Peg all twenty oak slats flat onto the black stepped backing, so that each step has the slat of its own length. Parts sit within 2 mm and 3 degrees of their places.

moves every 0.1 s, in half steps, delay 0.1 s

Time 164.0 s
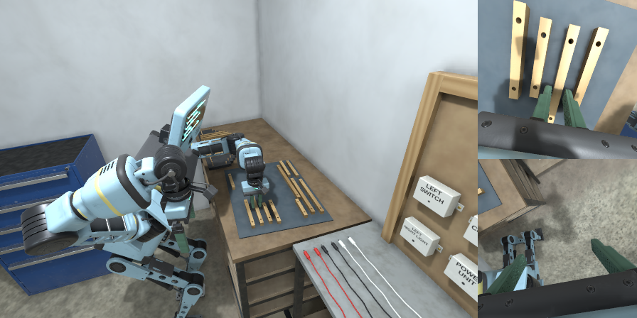C529 R458620367500600500503500400110e387591350 L507682459500600500401500483021e488638533

L500524500
L500522500
L500514500
hold
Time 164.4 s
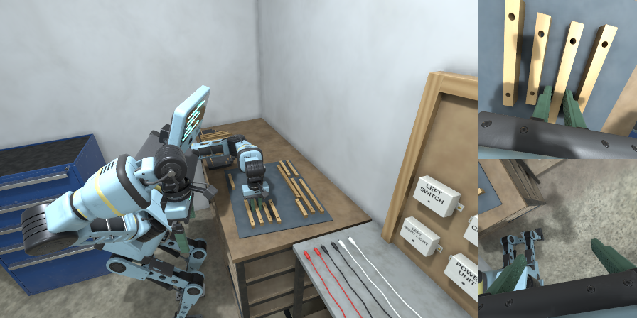C529 R458620367500600500503500400110e387591350 L507687459500600500401500483021e489640533

hold
hold
hold
L500500500500500500479
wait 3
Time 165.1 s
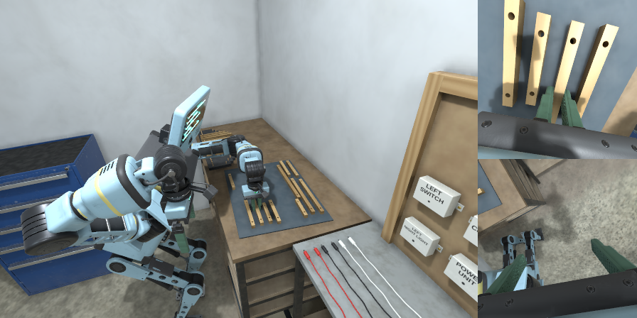C529 R458620367500600500503500400110e387591350 L507687459500600500401500483014e489641534

L500486500
L500458500
L495438511500496500500e495462507
L486436531500488500500e494460530
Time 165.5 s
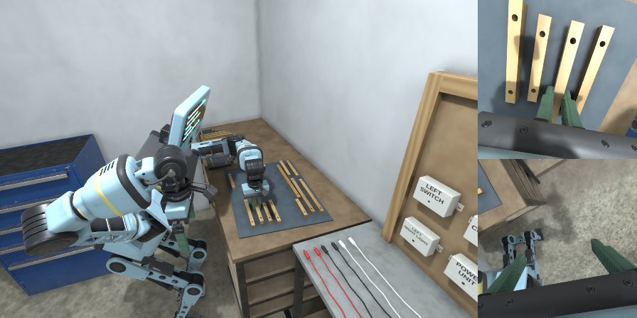C529 R458620367500600500503500400110e387591350 L507683460500600500401500483014e488639533

L477454557500478500500e494472559
L469480583500468500500
L463496599500462500500
L460500604499462502500
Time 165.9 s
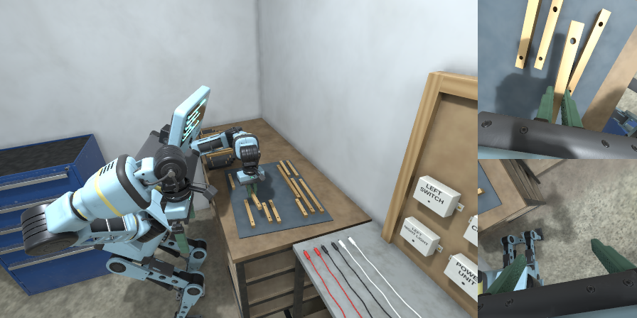C529 R458620367500600500503500400110e387592350 L503673471501600500405501468014e487633545

L458500603501462503500
L460500604502460501500e461498599
L460500604502460501500e453498599
L460500604502460501500e446504599
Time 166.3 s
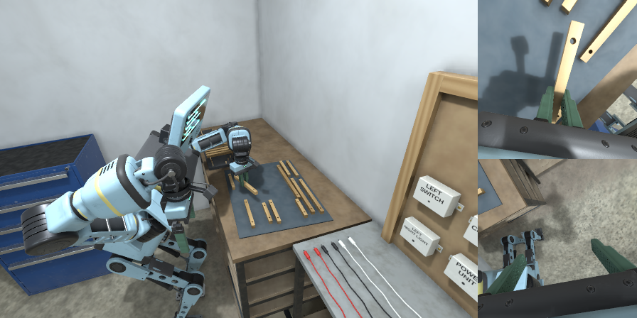C529 R458620367500600500503500400110e387592350 L493673496501600499421500439014e477634573

L460502604501460503500e439508596
L460500604500460500500e428506594
L461500602500460500500e419504590
L464502604502460501500
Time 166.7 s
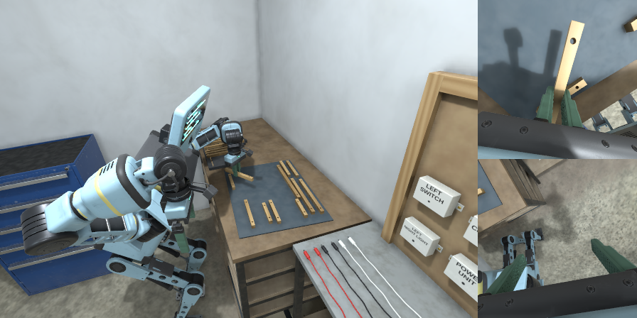C529 R458620367500600500503500400110e387591350 L485673515501600499440500420014e467635589

L469500605502462501500
L472500604500462500500
L473500606500460500500
L472500607502460501500
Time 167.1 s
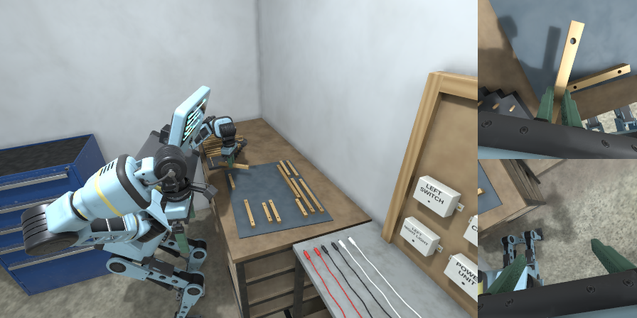C529 R458620367500600500503500400110e387592350 L477674541501600499469500405014e440639609

L469500605502462501500
L466500603500462500500
L458500600500460500500
L451500595502460501500
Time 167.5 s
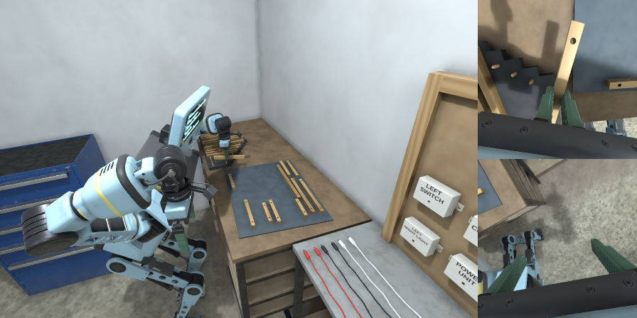C529 R458620367500600500503500400110e387592350 L471673561501600499494499400014e421643615

L451502585502464501500
L455508569502470501500
L466514549502480501500
L482518526500490500500e462512498
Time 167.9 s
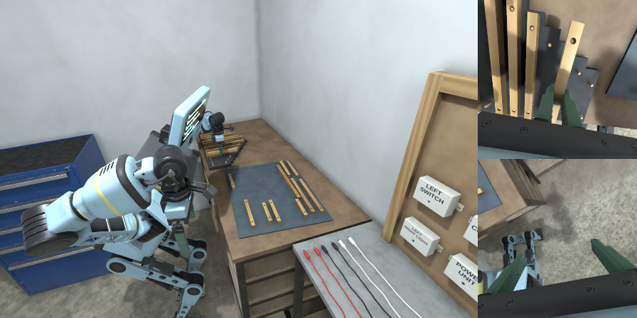C529 R458620367500600500503500400110e387592350 L460674579500600500521500402014e399647616

L493514510500494500500e482508497
L498506503e493504500
Le500502500
hold
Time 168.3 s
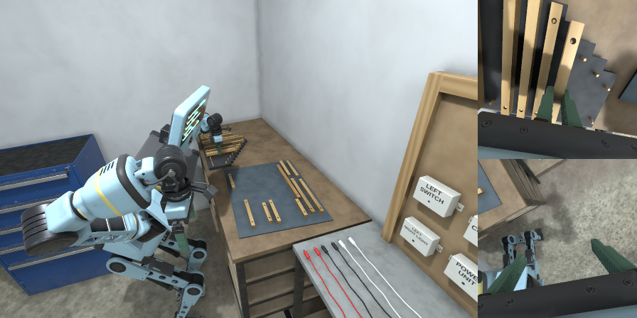C529 R458620367500600500503500400110e387592350 L458677583500600500527500404014e393648616

hold
L501508498
L502516497
L501518498
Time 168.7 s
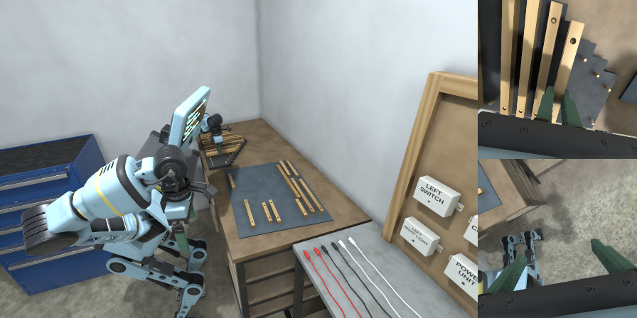C529 R458620367500600500503500400110e387592350 L458678583500600500527500404014e393649616

L500518500
L500522500
L501524498
L501516498
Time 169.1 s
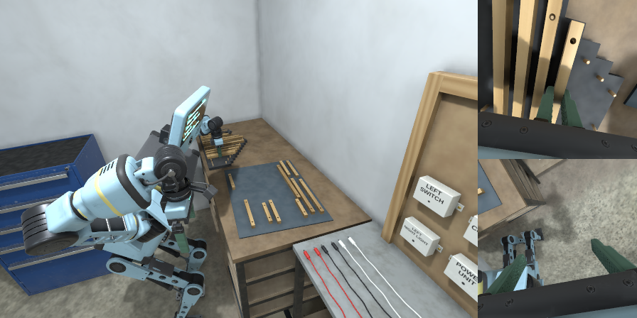C529 R458620367500600500503500400110e387592350 L458683583500600500527500404014e392649616

hold
hold
L500502500501500498510
L500502500501500498507
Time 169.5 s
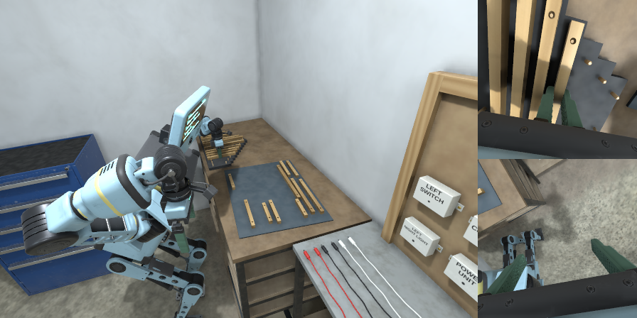C529 R458620367500600500503500400110e387592350 L458684582500600500526500404014e391649616

hold
L500502500500500500500
L500496500
L500472500
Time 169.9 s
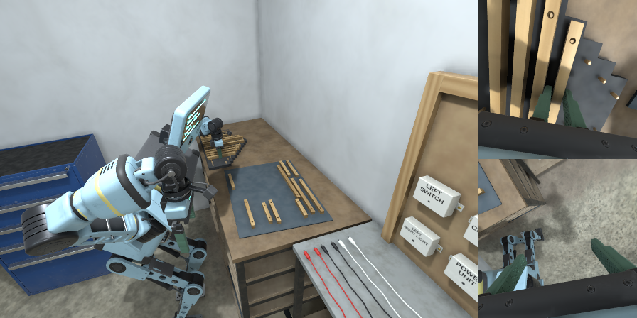C529 R458620367500600500503500400110e387592350 L458684582500600500526500404021e391649615

L502448497500502500500
L514448480500508500500
L527464460500516500500
L543482435500528500500
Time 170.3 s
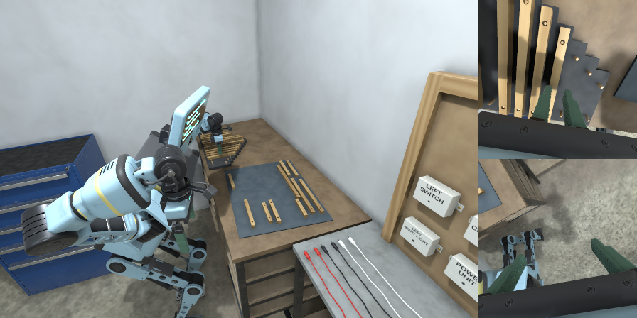C529 R458620367500600500503500400110e387592350 L461674578501600500520500402021e400647617

L552496414500536500500
L553500403500538500500e616478487
L545500400500538500500e616474476
L536500396500540500500e614474469
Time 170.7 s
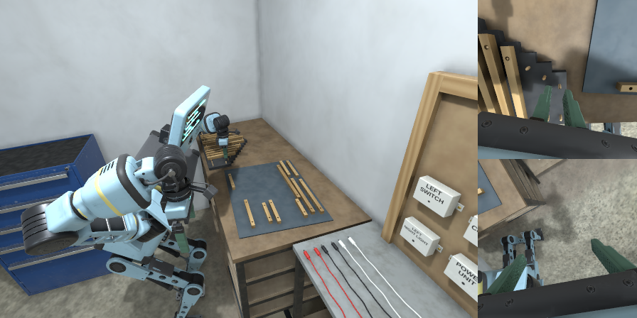C529 R458620367500600500503500400110e387591350 L471673561501600500496500400021e418643616

L528500393500540500500e612478461
L522500391500538500500e610476450
L517502390499538502500
L515500391497540501500
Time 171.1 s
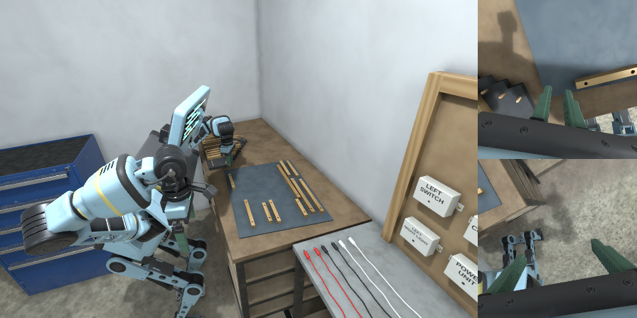C529 R458620367500600500503500400110e387591350 L477673535500600501464501407021e449637604

L515500391498540499500
L519500392500538500500e590482416
L522500391500540500500
L526500392498540499500
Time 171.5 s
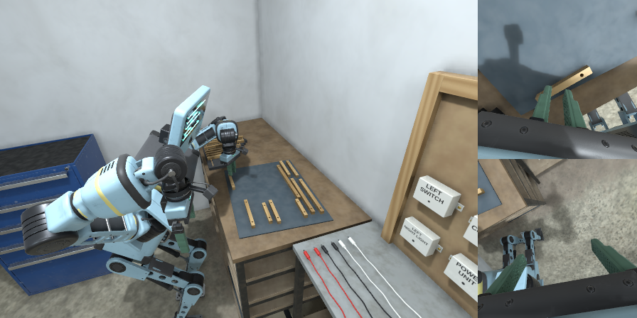C529 R458620367500600500503500400110e387591350 L480674514500600501441501419021e465634590

L529500394498538499500
L531500395500538500500
L534500395500540500500e545492400
L534500395500540500500
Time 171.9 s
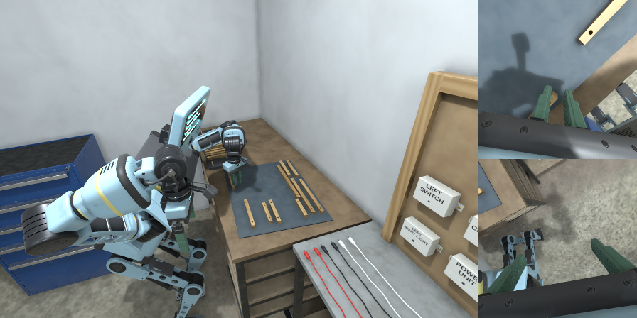C529 R458620367500600500503500400110e387592351 L487673491500600501420500440021e480633569

L534500395498538499500
L533500396497538501500
L533502399498538499500
L529512413500534500500
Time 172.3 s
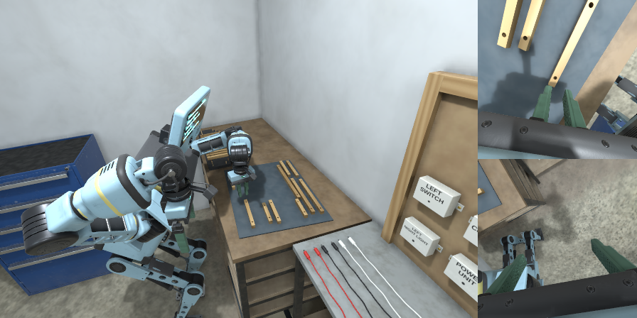C529 R458620367500600500503500400110e387592351 L494673468500600500406500466021e487633546

L523524431500526500500e503508432
L515534457498516499500e502512462
L509536480
L506524495498502499500
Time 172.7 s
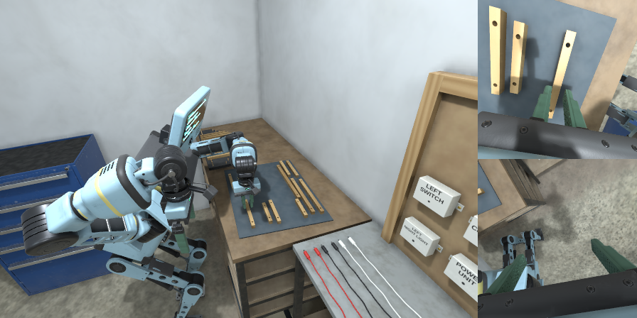C529 R458620367500600500503500400110e387592351 L498679455500600501402500482021e488635530

hold
hold
hold
L500508500
L499518497
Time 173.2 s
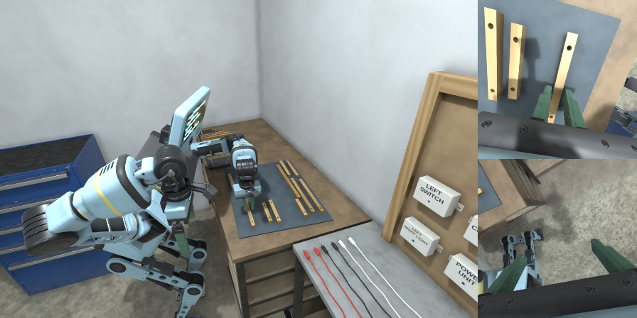C529 R458620367500600500503500400110e387592351 L499681454500600500401500483021e488636530

L499528497
L498530499
L500520500
hold
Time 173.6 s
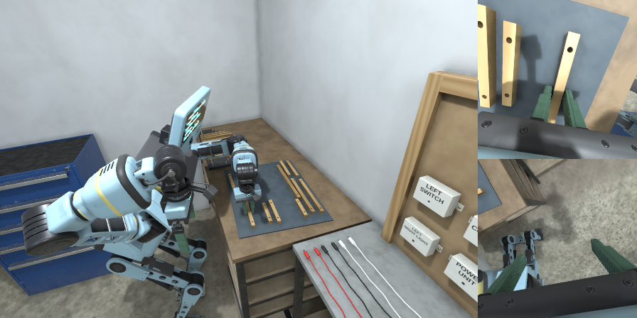C529 R458620367500600500503500400110e387592351 L499686454500600500401500483021e488639530

L500500500
hold
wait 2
L500500500500500500479
hold
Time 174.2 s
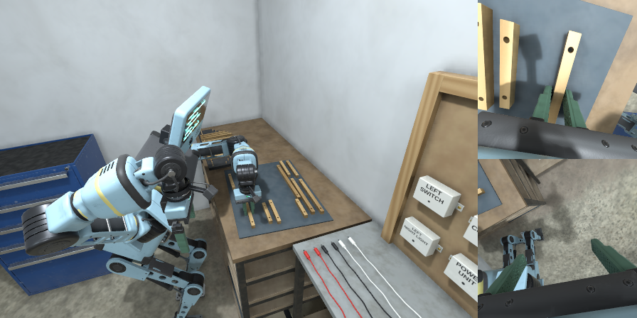C529 R458620367500600500503500400110e387592351 L499687454500600500401500483021e489640530

hold
hold
L500486500
L500458500
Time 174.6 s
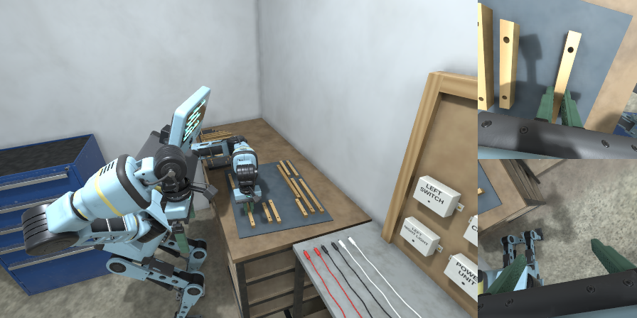C529 R458620367500600500503500400110e387592351 L499687454500600500401500483014e489640530

L496438512500498500500
L489438534500494500500e496460531
L483454564500488500500
L476478588500480500500
